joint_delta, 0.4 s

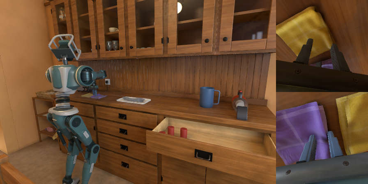R joints 88 -15 -104 57 -89 77 -105, 475 143 212, 9 0 -100, 4 100 0, 26. L joints 85 44 -84 82 86 -91 -92, 537 258 275, 0 -1 -100, 77 -64 1, 40. Torso joints 443. Base. Camera -829 -1259 599, 84 50 -20, 51 -86 -3

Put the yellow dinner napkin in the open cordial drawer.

R496498504487506505488500 L492530511530495496668500 B500500500
